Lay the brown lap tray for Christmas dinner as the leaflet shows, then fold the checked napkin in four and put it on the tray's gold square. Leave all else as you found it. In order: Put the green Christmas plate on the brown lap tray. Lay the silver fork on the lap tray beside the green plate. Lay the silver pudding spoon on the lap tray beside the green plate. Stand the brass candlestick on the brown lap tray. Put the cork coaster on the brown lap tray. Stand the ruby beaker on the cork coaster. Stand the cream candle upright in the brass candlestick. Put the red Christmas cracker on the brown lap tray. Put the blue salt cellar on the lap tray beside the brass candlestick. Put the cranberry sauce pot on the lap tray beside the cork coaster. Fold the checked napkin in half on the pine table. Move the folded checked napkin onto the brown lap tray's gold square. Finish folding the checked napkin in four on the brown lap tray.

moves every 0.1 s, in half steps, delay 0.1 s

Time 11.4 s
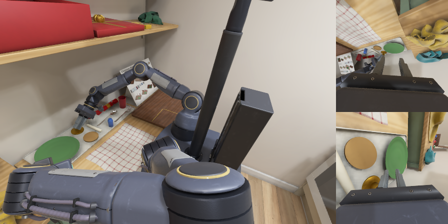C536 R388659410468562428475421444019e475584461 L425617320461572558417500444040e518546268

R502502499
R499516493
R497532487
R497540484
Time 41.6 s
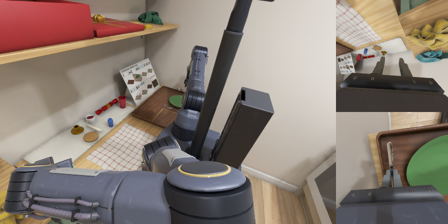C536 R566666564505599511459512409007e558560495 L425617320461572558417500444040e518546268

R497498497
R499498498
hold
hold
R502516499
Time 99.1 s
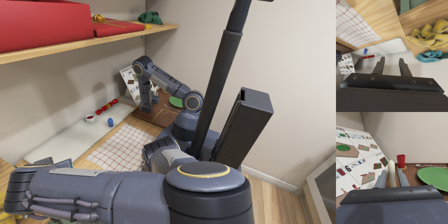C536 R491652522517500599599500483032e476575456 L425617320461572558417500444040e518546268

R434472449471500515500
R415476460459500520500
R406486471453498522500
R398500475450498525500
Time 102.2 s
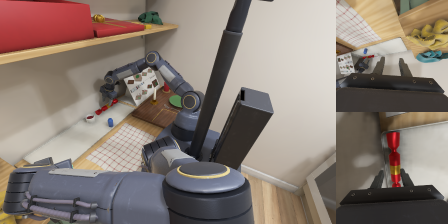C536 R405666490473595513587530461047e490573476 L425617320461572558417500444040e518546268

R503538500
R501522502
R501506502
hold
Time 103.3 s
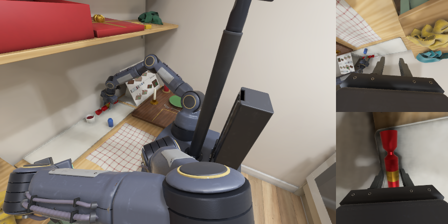C536 R404674490472595513587531461047e488578477 L425617320461572558417500444040e518546268

R502498499500500500497
R502498499500500500496
hold
hold
hold
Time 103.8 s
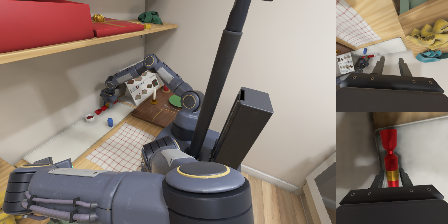C536 R404674490472595513587531461043e488577477 L425617320461572558417500444040e518546268

R503500500500500500497
hold
R503498500500500500497
hold
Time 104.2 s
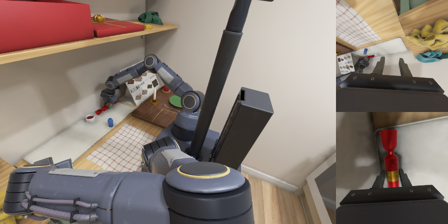C536 R404674490472595513587531461037e488578477 L425617320461572558417500444040e518546268

R501498502500500500497
hold
R502498499500500500497
hold
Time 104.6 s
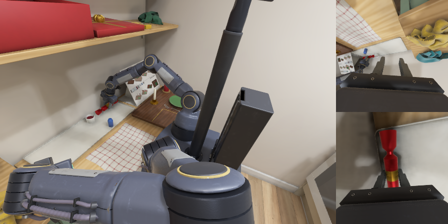C536 R404674490472595513587531461034e488578477 L425617320461572558417500444040e518546268

hold
R503498500500500500496
R503498500500500500509
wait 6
R503468500
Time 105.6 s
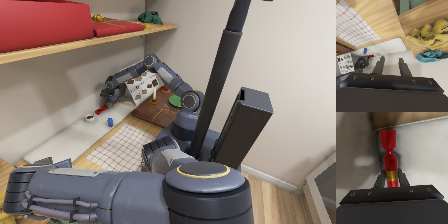C536 R404673490472595513587531461034e488577477 L425617320461572558417500444040e518546268

R509440498
R540438489496500493500
R575460477493500485500
R597478471491500481500e546454516
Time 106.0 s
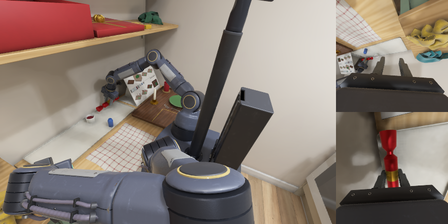C536 R410664488475596511588527461034e492570477 L425618320461572558417500444040e518546268

R606492469490500479500
R608496472489500478500
R612496477490500477500
R613496484490500477500
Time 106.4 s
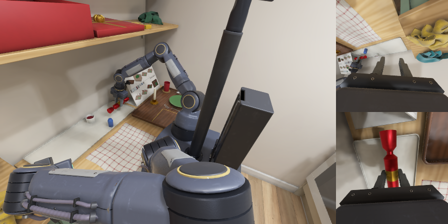C536 R432661481490599504591511459034e502560479 L425617320461572558417500444040e518546268

R613496492490500477500
R610496502490500477500
R610496510489500478500
R608496520489500478500
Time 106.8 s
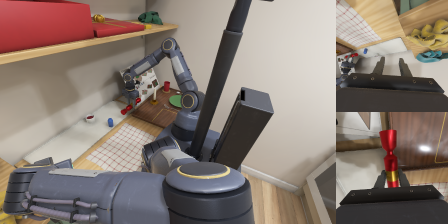C536 R456661480506600497591493459034e512554481 L425617320461572558417500444040e518546268

R606494527490500477500
R608494530490500477500
R603496530491500481500
R577512521493500485500
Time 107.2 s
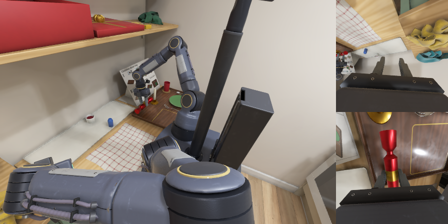C536 R478660486522597490588476460034e522551484 L425617320461572558417500444040e518546268

R549526513496500490500
R524524506
hold
R500498500500500500500
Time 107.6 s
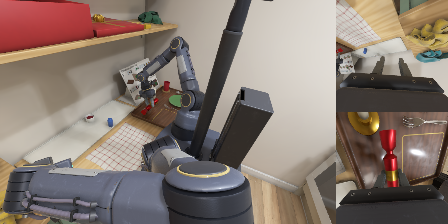C536 R487664489528595487587469461034e525552486 L425617320461572558417500444040e518546268

R499498498
R499502498
R502516499
R502532499500498500500
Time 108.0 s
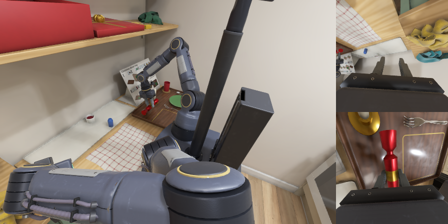C536 R487664488528595487587469461034e525552486 L425617320461572558417500444040e518546268

R500538500
R501532502
R503524500
R502516499
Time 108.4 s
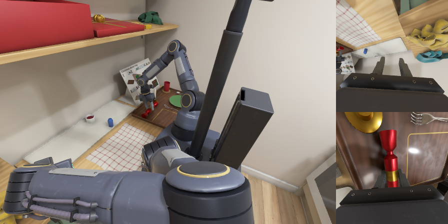C536 R487672489529595487587469462034e522557488 L425617320461572558417500444040e518546268

R502508499
hold
hold
R502500499500500500514
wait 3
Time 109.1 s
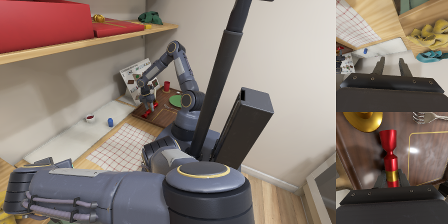C536 R487673488529595487587469462034e521558489 L425617320461572558417500444040e518546268

hold
hold
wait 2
R499468498e516484497
R492440494501500502500
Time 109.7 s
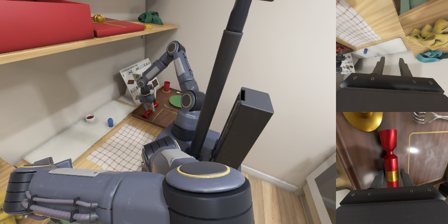C536 R487673488529595487587469462048e521558489 L425617320461572558417500444040e518546268

R465444472502500506500
R436462447502500509500
R421478436504500510500
R418482436505500512500
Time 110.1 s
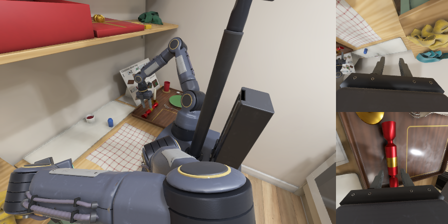C536 R479663483525596489588472461048e521553485 L425617320461572558417500444040e518545268

R418484436505500512500
R418486436505500512500
R418486436505500512500
R418484433505500512500
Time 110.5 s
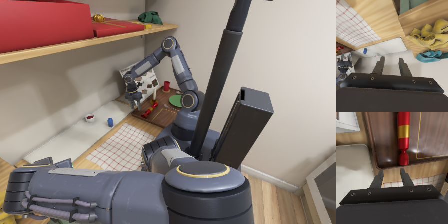C536 R461660469517598493590481460048e511552480 L425617320461572558417500444040e518545268

R417484435505502512500
R418484436505500512500
R418484436503500513500
R421484436503500513500
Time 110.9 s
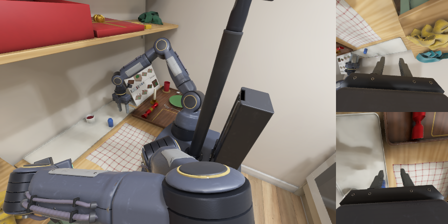C536 R443657455509600496591490460048e500554472 L425617320461572558417500444040e518545268

R429486443505500512500
R438488450505500509500e464516468
R466492474502500506500
R489496494
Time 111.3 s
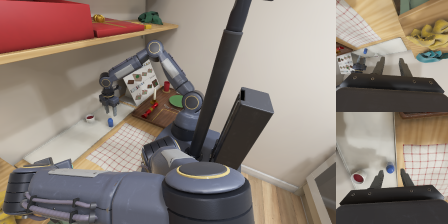C536 R427654442502600500591499459048e491556464 L425618320461572558417500444040e518546268

R501498502
hold
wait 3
R503500503
hold
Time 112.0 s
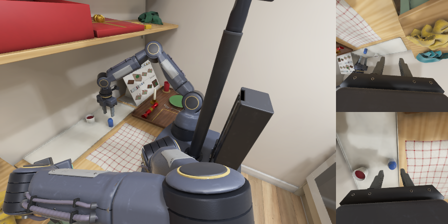C536 R425654441500600500591500459048e490557463 L425617320461572558417500444040e518546268

hold
hold
R504520502
R506542500
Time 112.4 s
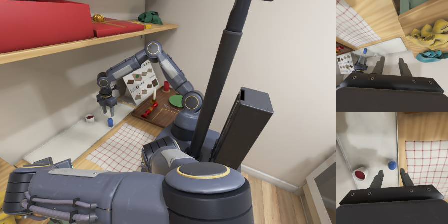C536 R425654442500600500591500459048e490557463 L425617320461572558417500444040e518546268

R504548502500502500500
R504544502
R503542500
R503538500
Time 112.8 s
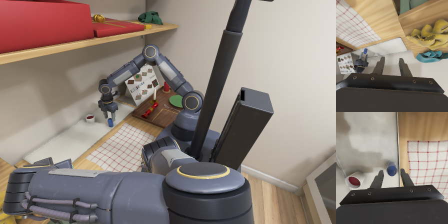C536 R426664442501600500591499459048e487561464 L425618320461572558417500444040e518546268

R501536502
R501534502
R501520502
hold
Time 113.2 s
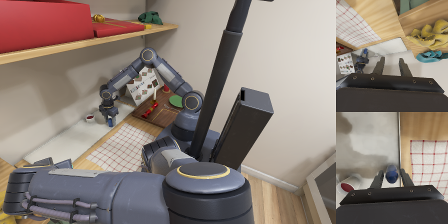C536 R426672442501600500591499459048e484566464 L425618320461572558417500444040e518546268

hold
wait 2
R503500500501500502497
hold
hold
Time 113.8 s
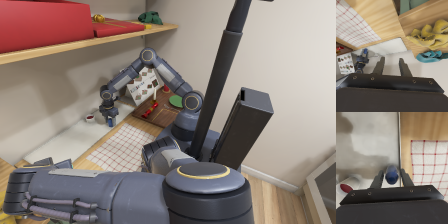C536 R426673442500600501591500459048e484566463 L425618320461572558417500444040e518546268

hold
hold
R501498502498500501497
hold
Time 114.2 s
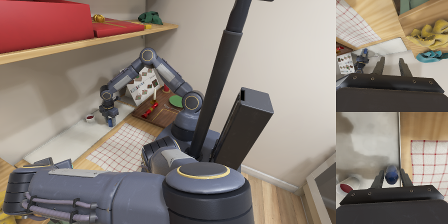C536 R426672442500600501591500459042e484566463 L425618320461572558417500444040e518546268

R503498500500500500497
hold
R503500500500500500497
hold
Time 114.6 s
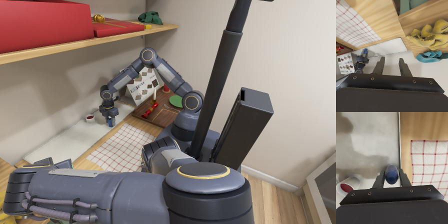C536 R426672442500600500591500459036e484566463 L425618320461572558417500444040e518546268

R501498502500500500497
hold
R502498499500500500497
hold
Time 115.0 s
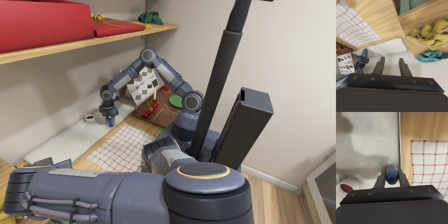C536 R426672442500600500591500459033e484566463 L425618320461572558417500444040e518546268

hold
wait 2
R503466503
R507436508
R522426528
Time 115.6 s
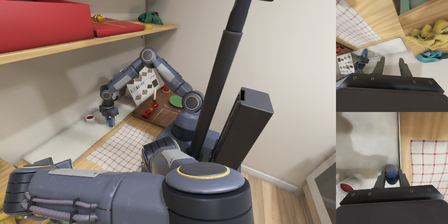C536 R426670442500600500591500459033e485564463 L425618320461572558417500444040e518546268

R542436554
R555450572
R560458581
R560464581
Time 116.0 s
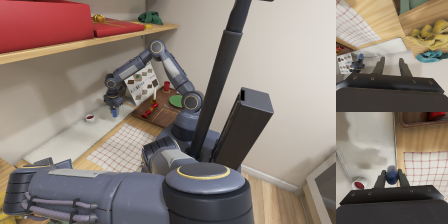C536 R433656452500600500591500458033e496554469 L425618320461572558417500444040e518546268

R561462582
R561462579
R560462581
R560464581e567482522
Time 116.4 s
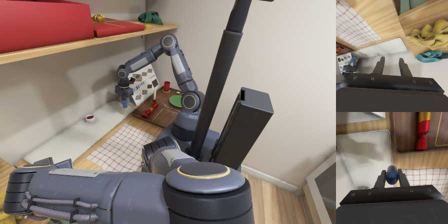C536 R446649469500600500591501459033e512547475 L425617320461572558417500444040e518546268

R561464582
R561464579
R561462579
R560462581
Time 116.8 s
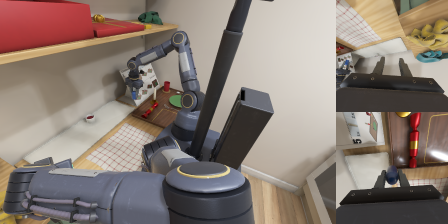C536 R459641487500600500591500459033e526543478 L425617320461572558417500444040e518546268

R561462582
R562462581
R561464579
R560468581
